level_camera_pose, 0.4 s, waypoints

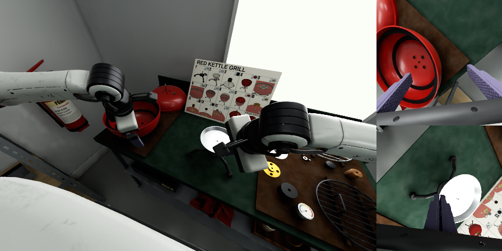R 124 378 238, -9 92 39, -19 -40 90, 2. L -208 365 337, -15 92 35, 37 39 -85, 128. Base. Camera 501, 0 72 70, 100 0 0
R531594309491592539481460590002 L448591334485592535537539415128 B500500500

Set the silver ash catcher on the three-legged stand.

R531596309491592539481460590000 L448591334485592535537538415128
